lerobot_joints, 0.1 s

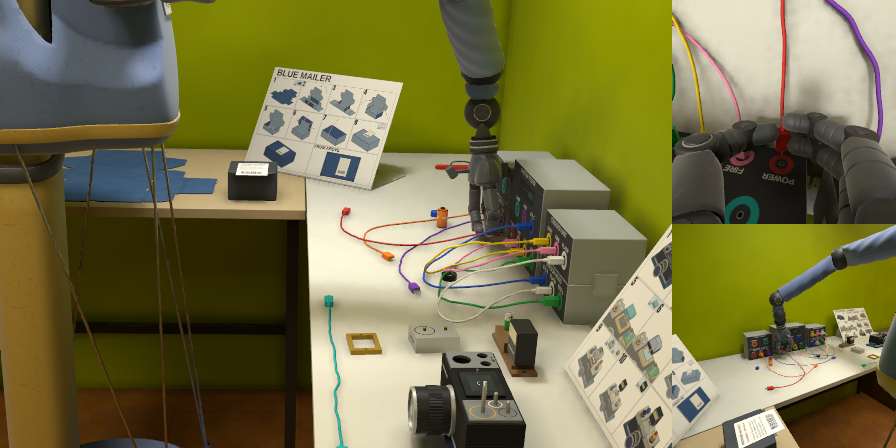R joints 95 21 -123 88 -67 -2 77, 823 -156 29, 6 -18 -98, 17 97 -17, 6, tips 0 -18 159, 15 7 160, -15 15 161. Torso joints 792. Base. Camera 90 -1874 640, 21 93 -31, 98 -22 3
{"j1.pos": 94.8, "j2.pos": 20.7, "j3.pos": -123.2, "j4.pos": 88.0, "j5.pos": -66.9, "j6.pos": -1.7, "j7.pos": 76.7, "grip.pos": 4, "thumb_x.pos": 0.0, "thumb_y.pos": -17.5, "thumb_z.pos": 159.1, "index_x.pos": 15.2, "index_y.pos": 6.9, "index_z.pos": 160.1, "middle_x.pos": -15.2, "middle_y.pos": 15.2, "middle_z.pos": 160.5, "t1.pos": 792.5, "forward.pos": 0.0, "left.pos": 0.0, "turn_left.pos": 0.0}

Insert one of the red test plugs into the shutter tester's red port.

{"j1.pos": 94.7, "j2.pos": 20.4, "j3.pos": -123.2, "j4.pos": 87.3, "j5.pos": -67.1, "j6.pos": -1.2, "j7.pos": 76.5, "grip.pos": 0, "thumb_x.pos": 0.0, "thumb_y.pos": -5.3, "thumb_z.pos": 152.0, "index_x.pos": 15.2, "index_y.pos": -2.2, "index_z.pos": 155.0, "middle_x.pos": -15.2, "middle_y.pos": 5.0, "middle_z.pos": 155.3, "t1.pos": 792.5, "forward.pos": 0.0, "left.pos": 0.0, "turn_left.pos": 0.0}
